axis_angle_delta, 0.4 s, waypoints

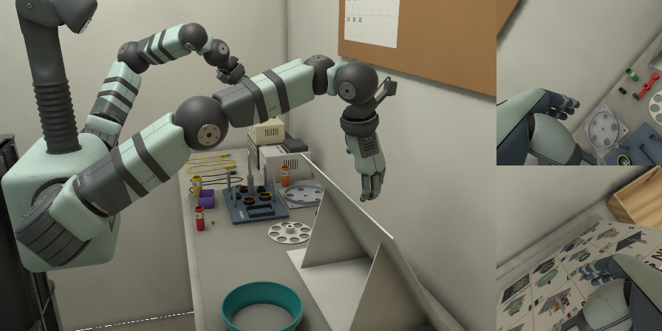R 632 -160 301, 7 72 -69, 21 -69 -69, 81, tips 13 -10 103, 18 89 104, 3 90 105, -11 90 102. L 503 252 327, 0 0 -100, -100 0 0, 81, tips 13 10 103, 18 -89 104, 3 -89 105, -11 -90 102. Base. Camera 285 -908 620, 15 93 -35, 98 -18 -5

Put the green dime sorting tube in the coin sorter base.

right position: 0.1 0.0 0.0; rotation: 0.39 0.27 -0.88 1.6
left position: 0.0 0.0 0.0
base: 0.0 0.0 0.0
